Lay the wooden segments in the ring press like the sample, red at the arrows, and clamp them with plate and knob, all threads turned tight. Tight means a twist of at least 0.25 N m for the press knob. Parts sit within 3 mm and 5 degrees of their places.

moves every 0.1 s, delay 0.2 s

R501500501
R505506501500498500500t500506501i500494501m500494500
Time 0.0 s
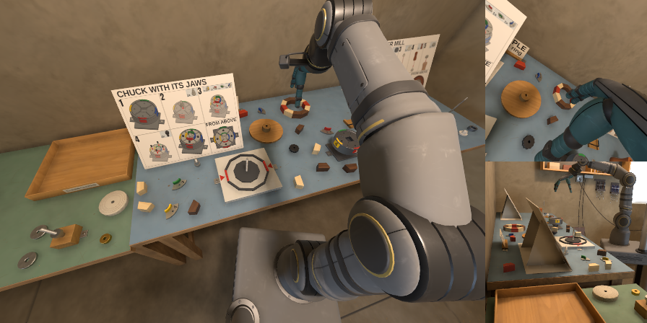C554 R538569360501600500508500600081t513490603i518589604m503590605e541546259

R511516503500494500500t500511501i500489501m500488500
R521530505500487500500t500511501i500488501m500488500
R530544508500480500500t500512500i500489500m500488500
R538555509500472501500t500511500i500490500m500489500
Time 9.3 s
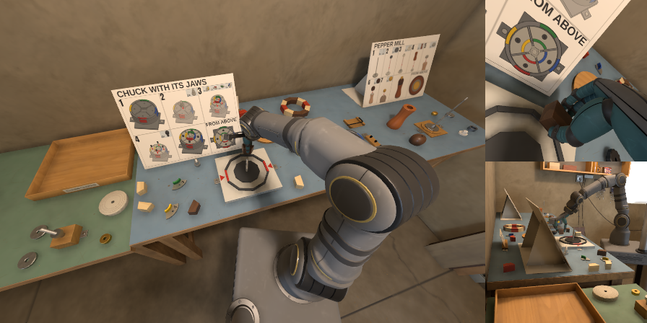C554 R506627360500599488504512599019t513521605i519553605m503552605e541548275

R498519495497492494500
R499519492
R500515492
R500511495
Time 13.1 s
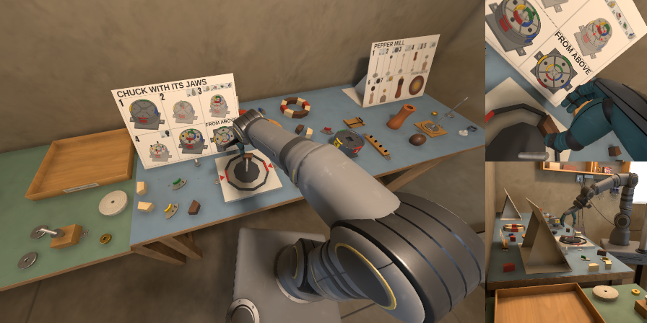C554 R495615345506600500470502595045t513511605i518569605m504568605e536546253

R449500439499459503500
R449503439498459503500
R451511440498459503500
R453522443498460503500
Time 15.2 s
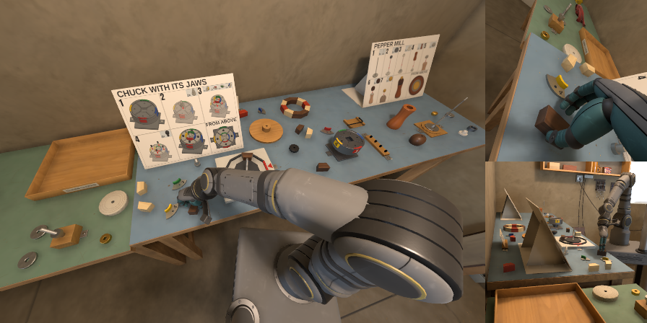C554 R459637304500600500403500526033t513516605i517562605m504562605e536546262

R501505500t500505500i500495500m500495500
Rt500505500i500495500m500495500
R501498501t500501500i500495500m500499500
R503488503t500506498i500497499m500498499
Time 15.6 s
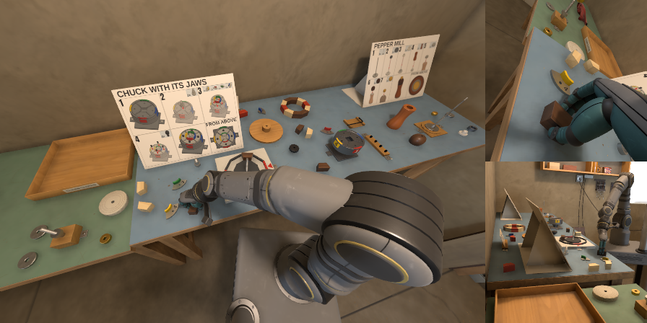C554 R459640304500600500403500526023t513521605i517557605m504556606e535546263

R506476508499502500500t501517495i500491497m500495498
R514465520499507499500t503527490i500486494m500492496
R523460535499514498500t503527490i499484494m500491496
R534465551499521497500t503527490i499483494m500490496
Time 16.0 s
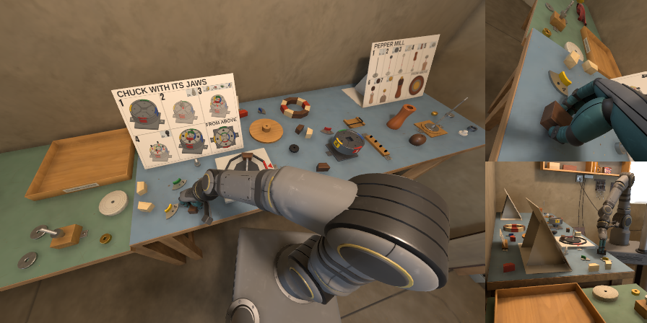C554 R460636305500600500404500527020t513522604i518555605m504555605e537546260

R542474562498526496500
R547485569498529495500
R549492572497531495500
R548497572497531495500
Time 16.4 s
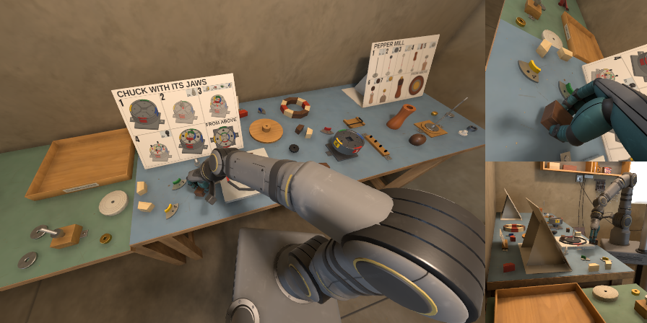C554 R469626320503600498412504547019t513523604i518555605m504555605e539546259

R547499569497529496500
R542501562498525497500
R537502554498520498500
R529504542499514498500
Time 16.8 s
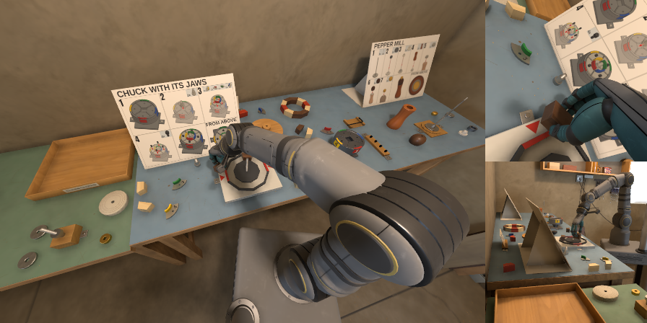C554 R484625342506600492431510572019t513523604i518555605m504555605e537546267

R522505531499510499500
R514505519
hold
R503501504
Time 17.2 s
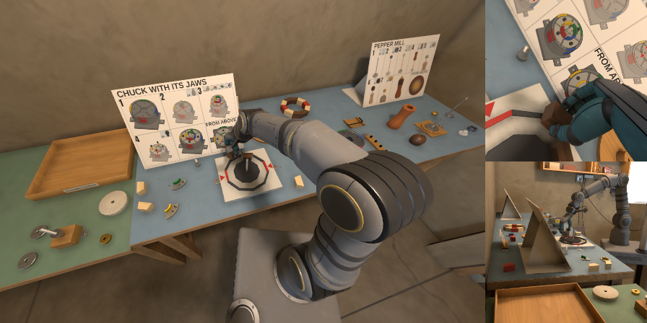C554 R493626355507599489444512582019t513523604i518555605m504555605e537548274

hold
hold
R501506500501499500500
R501513498
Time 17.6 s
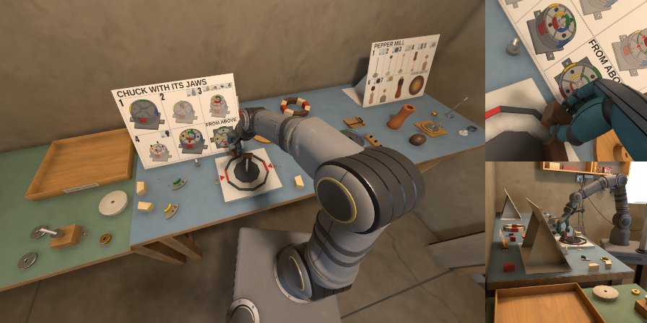C554 R494627356506599489445512582019t513523604i518555605m504555605e537548274

R503518495
R505518493
R505515494
R504511496
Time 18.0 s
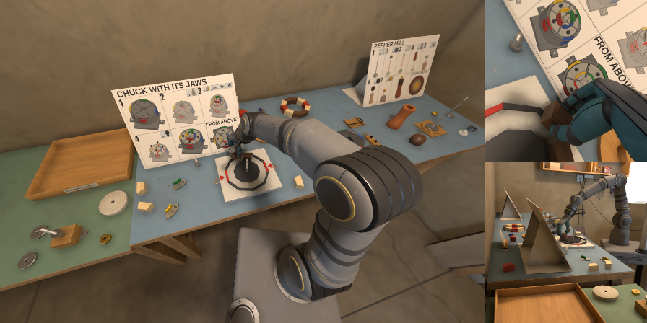C554 R494631355507599490444512582019t513523604i518555605m504555605e537548275

R502507500
R500504502
R500503501503500502500
R501503499507500504500
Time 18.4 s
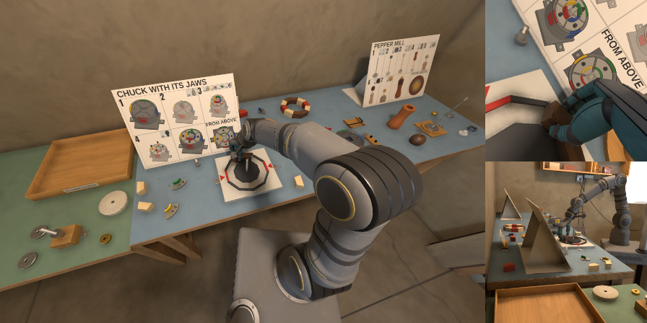C554 R495634354507599490444512582019t513523604i518555605m504555605e537548275

R502504498509500506500
R503504497508500506500
hold
R502502499
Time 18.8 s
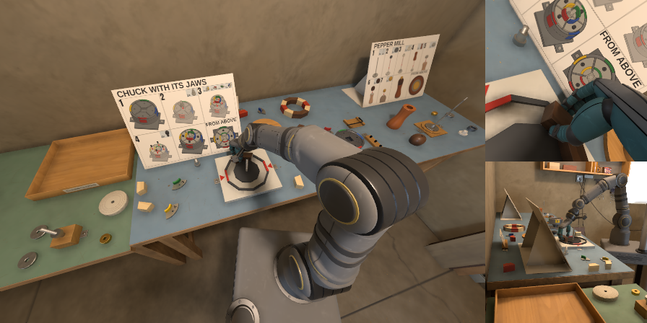C554 R495635354502600498444503583019t513523605i518554605m504555605e537547273

hold
hold
hold
hold
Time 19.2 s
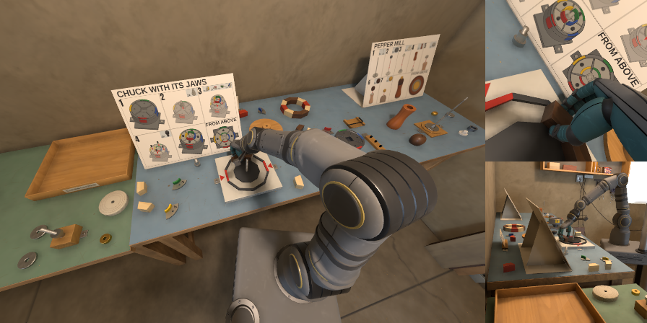C554 R496636354500600500444500583019t513523605i518554605m504555605e538547272

Rt501514496i500492498m500495499
Rt500499500i500499500m500499500
Ri500501500m500501500
Rt500499500i500501500m500501500
Rt500499500i500502500m500502500
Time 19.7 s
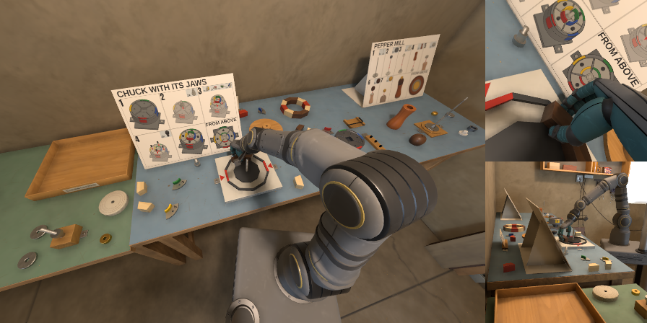C554 R496636354500600500444500583023t512520605i518555605m503555606e538547272

Rt500498500i500503500m500503500
Rt500492500i500509500m500508500
Rt500490500i500511500m500511500
Rt500492500
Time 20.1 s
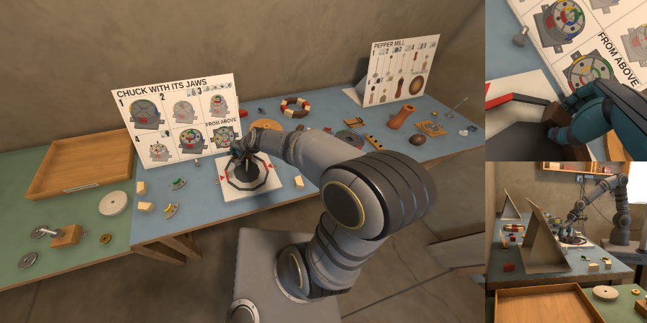C554 R496636354500600500444500583029t512518605i518560606m503560606e538547272

hold
Rt500499500
hold
R499494499
R497482498500501500500
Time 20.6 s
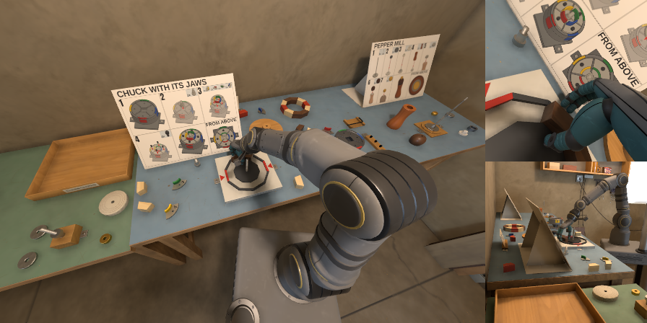C554 R496636354500600500444500583045t512510605i518568605m503568606e538547272

R485474491500504500500
R468474480500508500500
R451480469500511500500
R440488462500515500500
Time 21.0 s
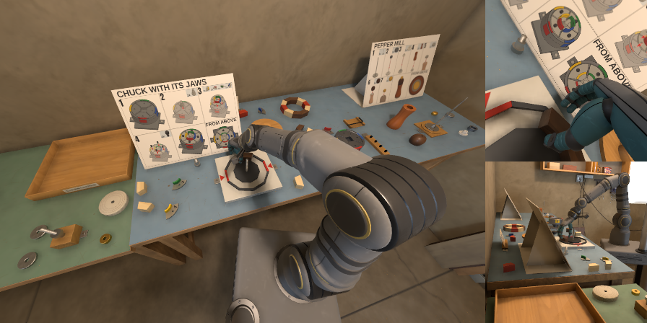C554 R492630351500600500446500584045t512510605i518568605m503568606e538547268

R434493459501518500500
R430497457501520500500
R428498456501522501500
R426498455502524501500
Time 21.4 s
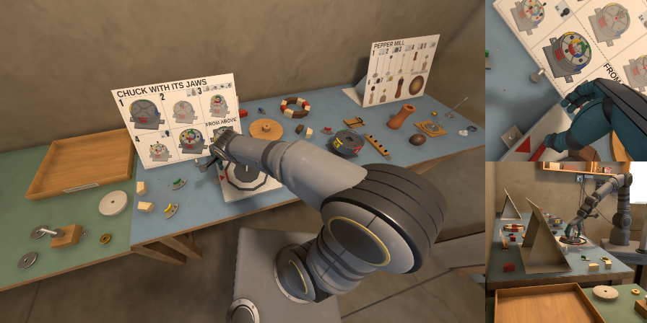C554 R472627339501600499461502592045t512510605i518568605m503568606e535547267

R425498455502524501500
R425498454501524501500
R426499454501523501500
R429501454501522501500
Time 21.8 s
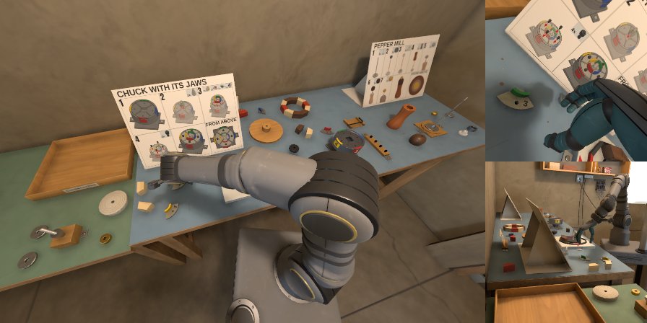C554 R448627325501600500485501599045t512510605i518568605m503568606e523550274

R434505457501519501500
R442509462500515501500
R453512469500512501500
R465514476500509501500
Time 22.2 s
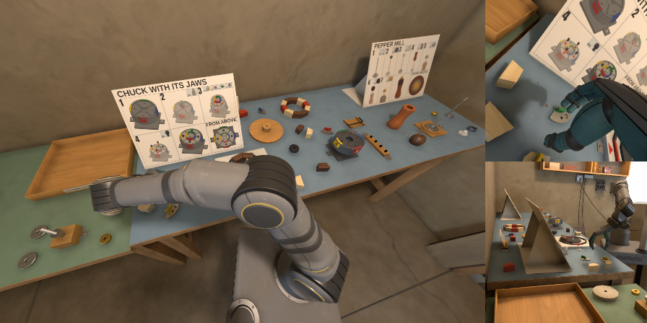C554 R427628311500600500506500600045t512510605i518568605m503568606e504562278

R476513484
R486509491
R494504496500501500500
hold
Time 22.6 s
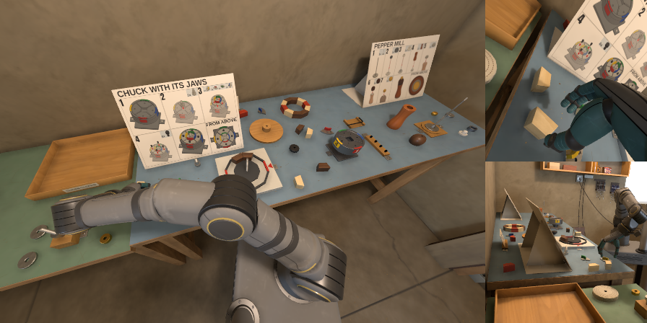C554 R417632305500600500514500599045t512510605i518568605m503568606e494571277

hold
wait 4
R501499502
hold
hold
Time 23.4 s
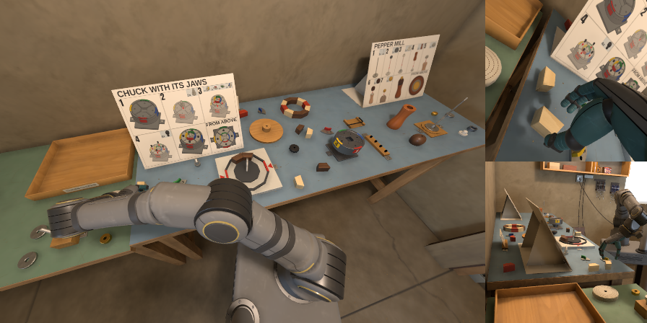C554 R416632305500600500514500599045t512510605i518568605m503568606e493572276

R501499501
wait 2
R501505501500499500500t500505500i500496500m500495500
R500511502i500495500
R500517502t500505500i500495500m500494500
